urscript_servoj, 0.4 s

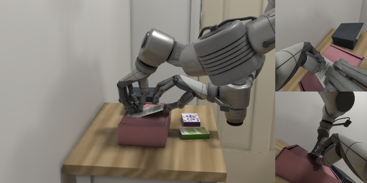R joints 9 34 -66 107 -70 -80 101, 509 -161 98, 77 -17 -62, 60 -13 79, 15, tips 16 34 135, 25 65 136, 7 65 135, -11 66 131. L joints 62 13 -81 89 37 -58 62, 576 -182 80, -14 -5 -99, -79 61 8, 0, tips 17 -43 133, 25 -54 135, 6 -52 133, -11 -54 130. Torso joints 806. Camera 644 935 449, -6 -96 -27, -100 6 0
servoj([0.1496, 0.5907, -1.1490, 1.8671, -1.2196, -1.3922, 1.7592]) # right
rq_move(218) # right
set_thumb([0.016, 0.034, 0.135]) # right
set_index([0.025, 0.065, 0.136]) # right
set_middle([0.007, 0.065, 0.135]) # right
set_ring([-0.011, 0.066, 0.131]) # right
servoj([1.0839, 0.2343, -1.4116, 1.5547, 0.6520, -1.0162, 1.0778]) # left
rq_move(255) # left
set_thumb([0.017, -0.043, 0.133]) # left
set_index([0.025, -0.054, 0.135]) # left
set_middle([0.006, -0.052, 0.133]) # left
set_ring([-0.011, -0.054, 0.130]) # left
set_torso([0.806])

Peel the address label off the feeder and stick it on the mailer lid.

servoj([0.1424, 0.5887, -1.1525, 1.8758, -1.2258, -1.3970, 1.7529]) # right
rq_move(217) # right
set_thumb([0.015, 0.034, 0.134]) # right
set_middle([0.007, 0.066, 0.135]) # right
servoj([1.0789, 0.2338, -1.4153, 1.5494, 0.6523, -1.0123, 1.0759]) # left
set_thumb([0.020, -0.060, 0.128]) # left
set_index([0.023, -0.047, 0.132]) # left
set_middle([0.006, -0.051, 0.133]) # left
set_ring([-0.011, -0.055, 0.131]) # left
